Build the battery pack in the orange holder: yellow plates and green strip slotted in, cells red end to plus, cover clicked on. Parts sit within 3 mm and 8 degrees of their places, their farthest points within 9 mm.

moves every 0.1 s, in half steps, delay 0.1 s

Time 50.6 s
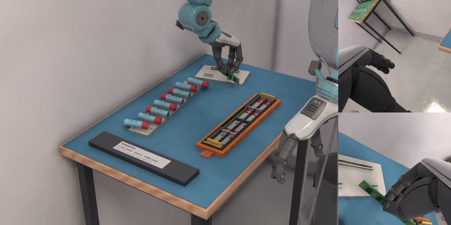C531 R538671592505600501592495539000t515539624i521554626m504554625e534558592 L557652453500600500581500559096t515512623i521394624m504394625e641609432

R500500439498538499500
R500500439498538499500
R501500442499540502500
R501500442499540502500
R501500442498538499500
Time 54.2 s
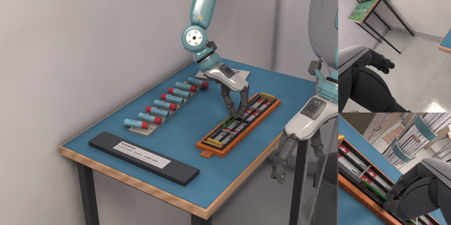C531 R538679548507600497581493441000t516541623i521553625m504554625e537572587 L557652453500600500581500559096t515512623i521394624m504394625e641609432

R499522502
R499524502
hold
R499524502
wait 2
R500512500t502518493i499487495m500493497
R503502499t500499500i500499500m500499500
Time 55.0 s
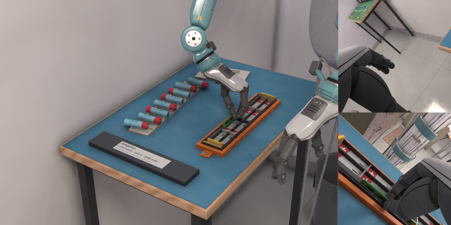C531 R538679548506600497581493442000t516541623i521554626m504554625e537572586 L558652453500600500581500559096t515512623i521394624m504394625e641609432

R503500499i500501500m500501500
Rt500499500i500501500m500502500
Rt500499500i500502500m500503500
Rt500498500i500503500m500503500
Rt500495500i500505499m500504500
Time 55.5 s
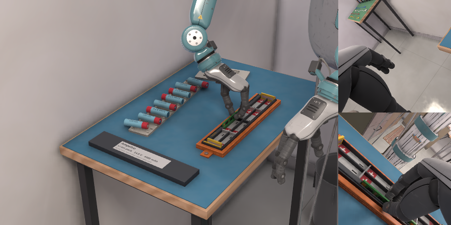C531 R539679548506600497581493442004t515537624i521556626m504557625e537571587 L557652453500600500581500559096t515512623i521394624m504394625e641609432

Rt500494500
hold
R500498500t500498500
R498488499t500501501
R498476499t500497501i500504501m500504500
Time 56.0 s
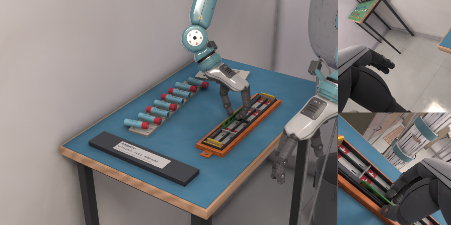C531 R539678548506600497581493442013t515532624i521561625m504560625e536570587 L557652453500600500581500559096t515512623i521394624m504394625e641609432

R496466500500502500500t500494500i500507500m500507500
R487466499500506500500i500506500
R471478498500516500500m500504500
R455492496500524500500
R444500496500532500500
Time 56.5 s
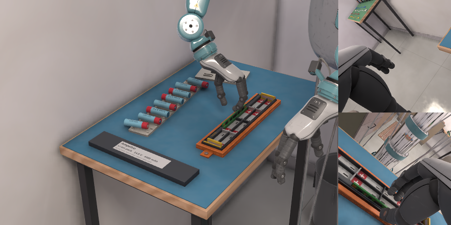C531 R533671547506600496574493433026t515527624i521567625m504567625e535565589 L557652453500600500581500559096t515512623i521394624m504394625e641609432

R438500494499536502500
R436500493499538502500
R434500492502540501500
R433500494502540501500
R433500494502540501500
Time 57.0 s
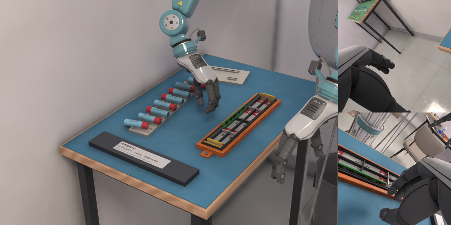C531 R515671546504600495546494411026t515526624i521567625m504568625e534567588 L557652453500600500581500559096t515512623i521394624m504394625e641609432

R435502495502540501500
R435500495501538503500
R436500493501538503500
R434500492502540501500
R433500494502540501500
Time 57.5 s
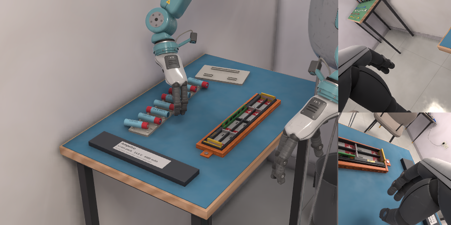C531 R498671544501600495511495401026t515526624i521567625m504568625e533570585 L557652454500600500581500559096t515512623i521394624m504394625e641609432

R433500494502540501500
R436500493500538500500
R436500493502538501500
R439502493502536501500
R445500494502530501500
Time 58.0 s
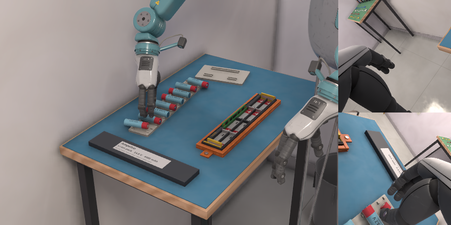C531 R480671542500600496475496403026t515526624i521567625m504568625e531573580 L557652453500600500581500559096t515512623i521394624m504394625e641609432

R460500496500522500500
R475500499499514502500
hold
R497500501502502501500
hold
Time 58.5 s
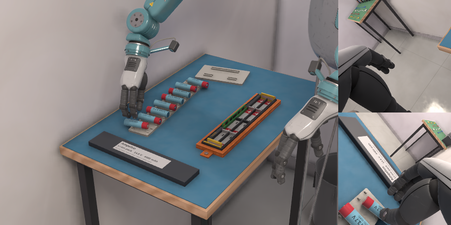C531 R474671542499600496464496407026t515526624i521567625m504568625e530575578 L557652454500600500581500559096t515512623i521394624m504394625e641609432

hold
R500510500
R499520502
R499530502
R500532500
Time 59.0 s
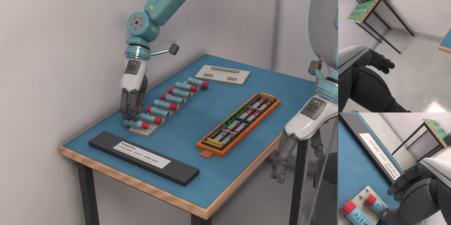C531 R474675542499600497464497407026t515526624i521567625m504568625e530578574 L557652454500600500581500559096t515512623i521394624m504394625e641609432

R500526500500498500500
R500516500
R500510500
R500508500
hold
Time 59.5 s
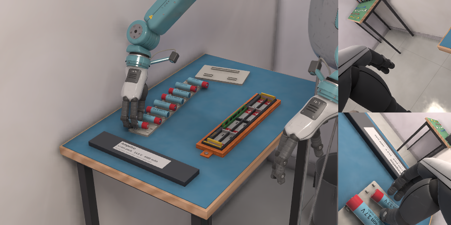C531 R474680542499600497465496406026t515526624i521567625m504568625e529582569 L557652454500600500581500559096t515512623i521394624m504394625e641609432

hold
R500500500
Rt500504500i500496500m500495500
hold
Rt500504500i500496500m500495500
Rt500503500i500496500m500495500
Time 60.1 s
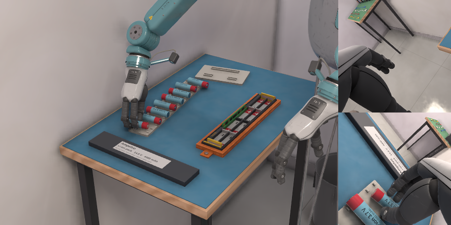C531 R474680542499600497465497406018t515530624i521564625m504563625e529582568 L557652453500600500581500559096t515512623i521394624m504394625e641609432

Rt500503500i500496500m500495500
Rt500503500i500495500m500494500
Rt500499500i500497500m500500499
Rt500503499i500498499m500498499
Rt500508498i500497498m500497498
Rt501511497i500495498m500496498
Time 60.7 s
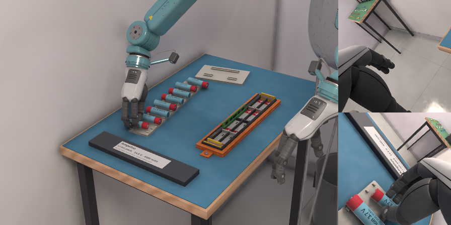C531 R474680542499600497465496406014t515531624i521560625m504560626e529582568 L557652453500600500581500559096t515512623i521394624m504394625e641609432

hold
Ri499494498m501496498
hold
hold
R500488500
R500474500
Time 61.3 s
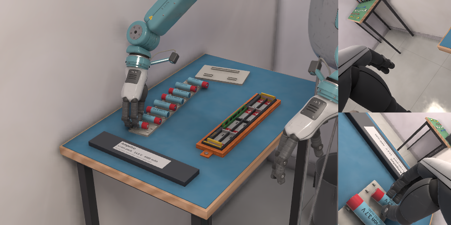C531 R474679542499600497465497406012t516532624i521560625m504560625e529582570 L557652453500600500581500559096t515512623i521394624m504394625e641609432

R502462501
R510460504500496500500
R528472508500488500500e511472540
R546488512501478498500e517482534
R567496518503470499500
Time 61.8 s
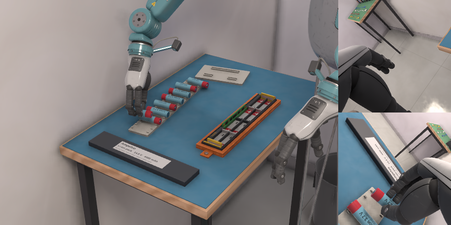C531 R478671543499600497471497404012t516532624i521560625m504560625e531574579 L557652453500600500581500559096t515512623i521394624m504394625e641609432

R578498522503464499500
R586500525503462499500
R588500524503460499500
R588500524503460499500
R587500526503460499500
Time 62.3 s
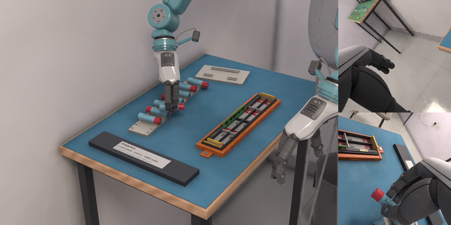C531 R502671550499600500508500400012t516532624i521560625m504560625e536566590 L557652453500600500581500559096t515512623i521394624m504394625e641609432

R587500526503462499500
R587500523503462499500
R587500523503460499500
R587500526503460499500
R587500526503462499500
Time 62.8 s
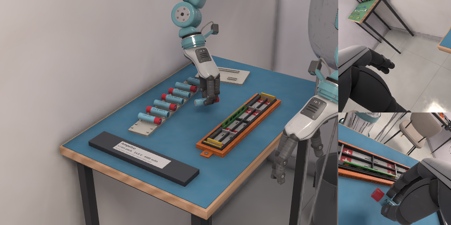C531 R525671557498600503543503410012t516532624i521560625m504560625e537559594 L557652453500600500581500559096t515512623i521394624m504394625e641609432

R588500524502462501500
R588502524503460502500
R588504524503460502500
R581504524502464501500
R572504521502468501500
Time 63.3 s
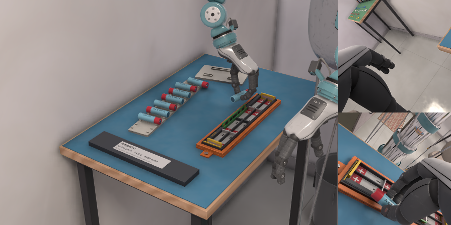C531 R549672563495600504572506431012t516532624i521560625m504560625e538555596 L557652453500600500581500559096t515512623i521394624m504394625e641609432

R554504515502476501500
R532502508500486500500
R516502505501494498500
hold
hold
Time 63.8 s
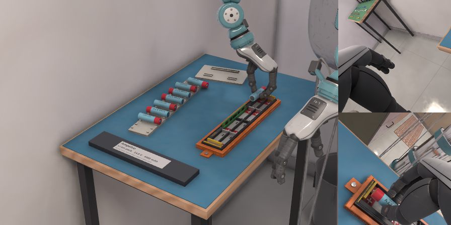C531 R557673566494600504580507441012t516532624i521560625m504560625e539556596 L557652454500600500581500559096t515512623i521394624m504394625e641609432

R498498499500500500500
hold
R500500500
R500504500500496500500
R502508501499494502500
R500514500
